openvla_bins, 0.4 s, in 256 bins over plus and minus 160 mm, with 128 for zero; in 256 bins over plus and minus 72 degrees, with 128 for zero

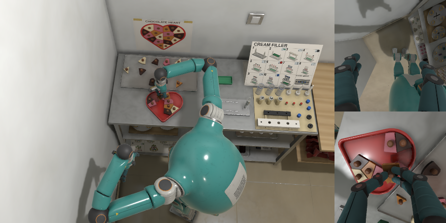R -37 -105 2035, 0 43 90, -56 -75 36, 6, tips 0 -13 145, 12 10 146, -12 11 146. L -190 281 1685, 0 44 90, 50 -78 38, 126, tips 0 75 145, 12 -74 147, -12 -74 147. Base. Camera 2661, 0 -44 -90

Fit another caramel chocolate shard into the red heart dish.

118 140 129 128 132 136 0 128 128 128 128 128 128 128 128 128 128 128 128 128 128 128 255 128 128 128 128 128 128 128 128 128 128 128 128
